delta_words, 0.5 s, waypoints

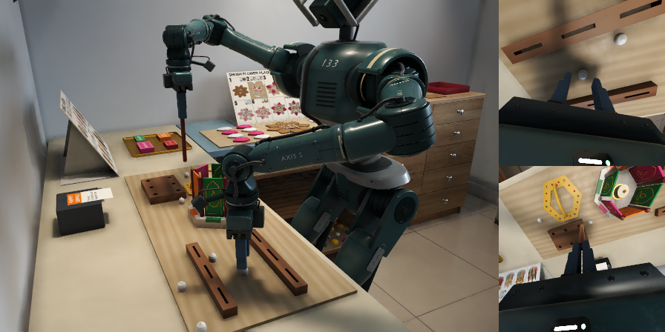R -194 242 1115, -1 100 0, 33 0 -94, 5. L -19 462 717, 1 100 0, 10 0 99, 38. Base. Camera 1294, 0 34 94, 100 1 0

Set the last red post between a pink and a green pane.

R right 68 down 8 near 44 cw 15 close 5 L right 0
